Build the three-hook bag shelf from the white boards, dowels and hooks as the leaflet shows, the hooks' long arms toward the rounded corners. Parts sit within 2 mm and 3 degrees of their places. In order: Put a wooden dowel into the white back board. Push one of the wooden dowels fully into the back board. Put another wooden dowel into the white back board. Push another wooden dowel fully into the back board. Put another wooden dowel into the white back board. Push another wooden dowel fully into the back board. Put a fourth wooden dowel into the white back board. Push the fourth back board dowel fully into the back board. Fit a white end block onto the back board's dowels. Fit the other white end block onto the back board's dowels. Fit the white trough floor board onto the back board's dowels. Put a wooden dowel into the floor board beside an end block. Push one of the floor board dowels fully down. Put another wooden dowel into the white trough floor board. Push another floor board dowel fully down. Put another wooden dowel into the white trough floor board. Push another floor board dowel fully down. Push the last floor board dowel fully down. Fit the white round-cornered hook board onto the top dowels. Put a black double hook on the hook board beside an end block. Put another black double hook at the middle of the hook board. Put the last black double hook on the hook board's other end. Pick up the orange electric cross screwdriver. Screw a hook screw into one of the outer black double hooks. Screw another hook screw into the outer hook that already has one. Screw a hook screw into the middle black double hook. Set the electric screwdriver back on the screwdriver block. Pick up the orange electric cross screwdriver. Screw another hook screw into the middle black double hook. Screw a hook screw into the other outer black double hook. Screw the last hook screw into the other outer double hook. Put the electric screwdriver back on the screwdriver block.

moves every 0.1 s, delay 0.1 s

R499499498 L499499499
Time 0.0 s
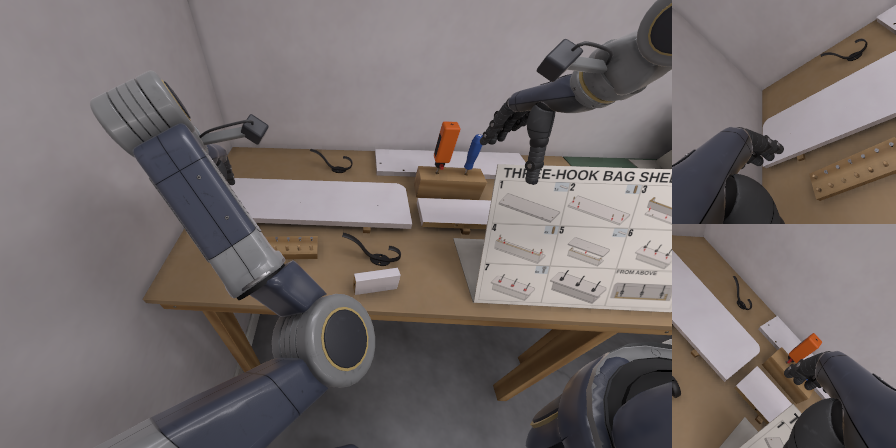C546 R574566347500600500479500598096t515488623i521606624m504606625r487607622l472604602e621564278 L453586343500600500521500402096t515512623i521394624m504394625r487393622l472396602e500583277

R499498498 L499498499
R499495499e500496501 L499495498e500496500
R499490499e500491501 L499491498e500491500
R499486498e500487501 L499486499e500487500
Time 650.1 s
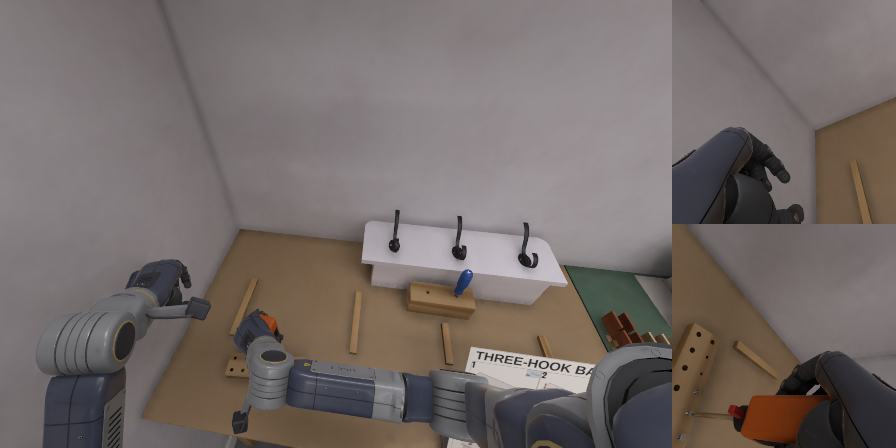C546 R463669314521585548411496546035t501519623i521567625m505570625r487563621l473567609e553633273 L430625317495597526520526406013t515473624i515433626m506457574r490459566l478461560e433636223

R501500499
R501502499
R501502499
hold
R501500498
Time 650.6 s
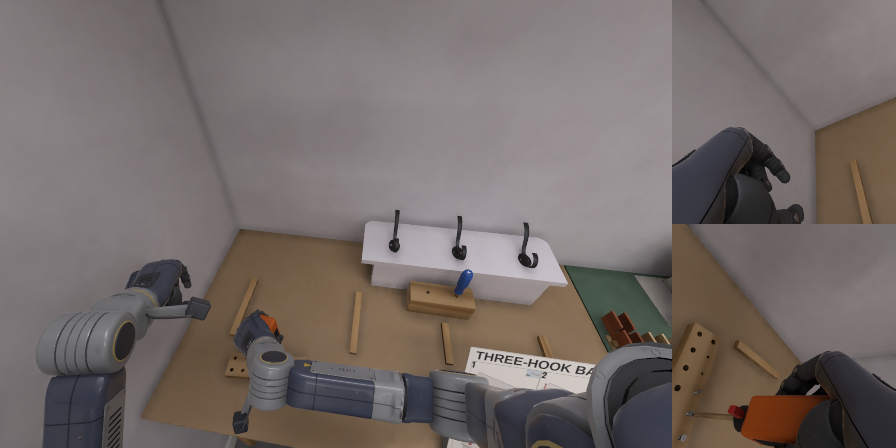C546 R463670315521585548411496546035t501519623i521567625m505570625r487563621l473567609e553633273 L430625317495597526520526406013t515473624i515433626m506457574r490459566l478461560e433636223

hold
R501501499
hold
Rt505540487m500488496r501498500l499498500
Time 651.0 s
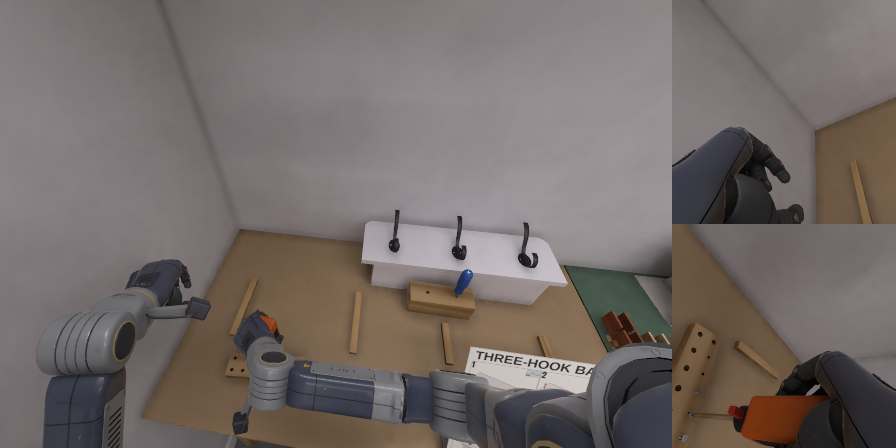C546 R462670315521585548411496546035t501519623i521567625m505570625r487563621l473567609e553633273 L430625317495597526520526406013t515473624i515433626m506457574r490459566l478461560e433636223

hold
hold
Rr500499500l500499500
R501499499
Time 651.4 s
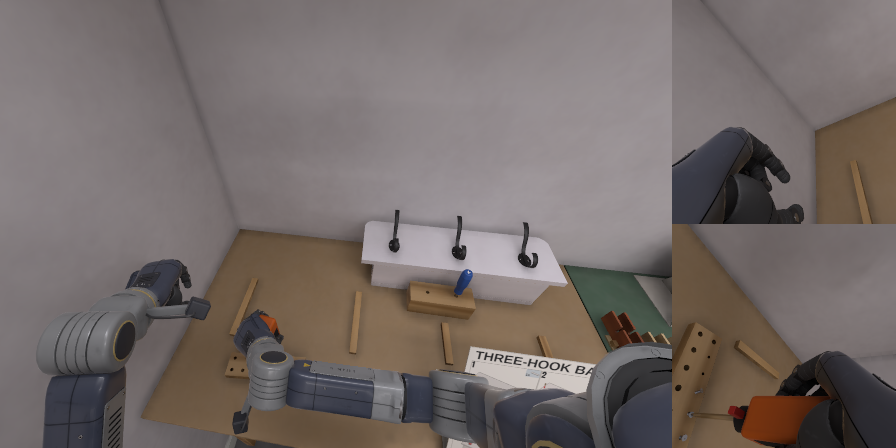C546 R462670315521585548411496546035t501519623i521567625m505570625r488563621l471567609e553633273 L430625317495597526520526406013t515473624i515433626m506457574r490459566l478461560e433636223

R501498499
R501494499r501500500l501498500
R501490499
R501487499
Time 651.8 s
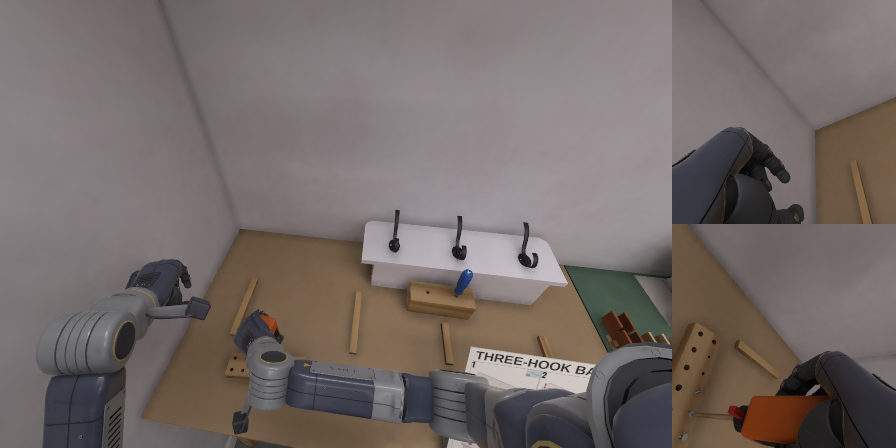C546 R463669314521585548411496546035t501519623i521567625m505570625r488564622l472568609e553633273 L430625317495597525520526406013t515473624i515433626m506457574r490459566l478461560e433636223

R501486499
R501490499
hold
Rt506540487r500499499
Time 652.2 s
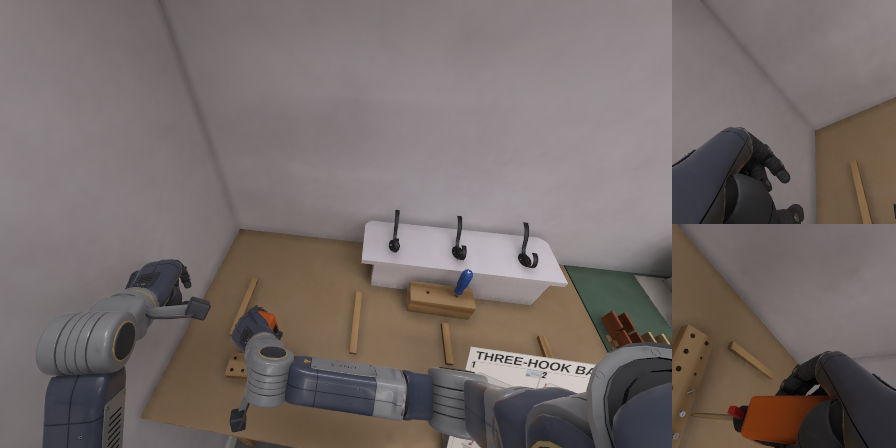C546 R463665314521585548411496546035t501519623i521567625m505570625r488564622l472568609e553633274 L430625317495597526520526406013t515473624i515433626m506457574r490459566l478461560e433636223

hold
hold
R500501499501504500500r500497499
R500502499501507500500
R500502499501508500500
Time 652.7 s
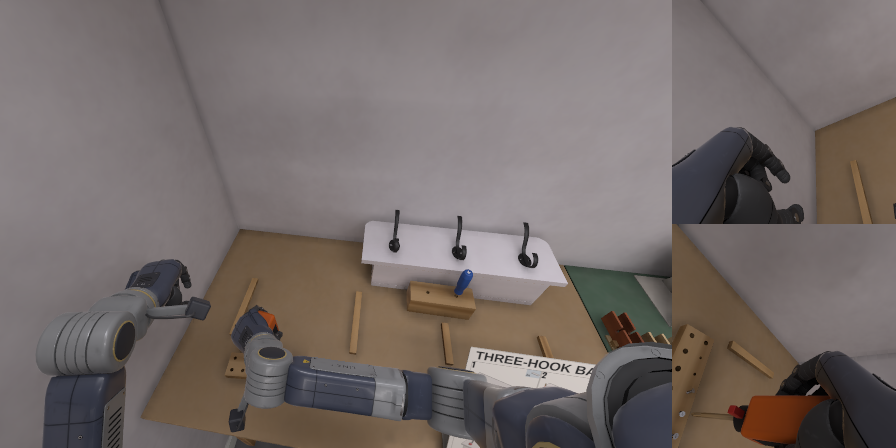C546 R463665315522585548412496548035t501519623i521567625m505570625r488564621l472567609e552632274 L430625317495597526520526406013t515473624i515433626m506457574r490459566l478461560e433636223

R500502500501507500500
R500500499
R501499499500501500500
hold
